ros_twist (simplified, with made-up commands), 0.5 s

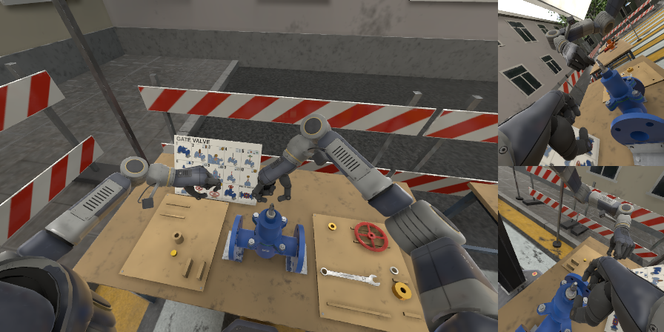R 441 2 1048, -33 -8 -94, -26 97 0, 17, tips 17 24 106, 17 68 107, 6 44 74, -10 40 65, -21 39 59. L 479 202 998, 17 -42 -89, -33 83 -45, 13, tips 18 -27 107, 17 -67 107, 6 -43 74, -10 -40 66, -22 -39 59. Base. Camera 115 15 1514, 70 12 -70, 17 -99 0

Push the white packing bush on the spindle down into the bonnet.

right_twist: {linear: {x: -0.025, y: -0.008, z: -0.072}, angular: {x: -0.01, y: -0.01, z: 0.07}}
right_gripper: {position: 0.017}
right_thumb: {thumb_x: 0.000, thumb_y: 0.000, thumb_z: 0.000}
right_index: {index_x: 0.000, index_y: 0.000, index_z: 0.000}
right_middle: {middle_x: 0.000, middle_y: 0.000, middle_z: 0.000}
right_ring: {ring_x: 0.000, ring_y: 0.000, ring_z: 0.000}
right_little: {little_x: 0.000, little_y: 0.000, little_z: 0.000}
left_twist: {linear: {x: 0.000, y: 0.000, z: 0.000}, angular: {x: 0.00, y: 0.00, z: 0.00}}
left_gripper: {position: 0.013}
left_thumb: {thumb_x: 0.000, thumb_y: 0.000, thumb_z: 0.000}
left_index: {index_x: 0.000, index_y: 0.000, index_z: 0.000}
left_middle: {middle_x: 0.000, middle_y: 0.000, middle_z: 0.000}
left_ring: {ring_x: 0.000, ring_y: 0.000, ring_z: 0.000}
left_little: {little_x: 0.000, little_y: 0.000, little_z: 0.000}
cmd_vel: {linear: {x: 0.000, y: 0.000}, angular: {z: 0.000}}
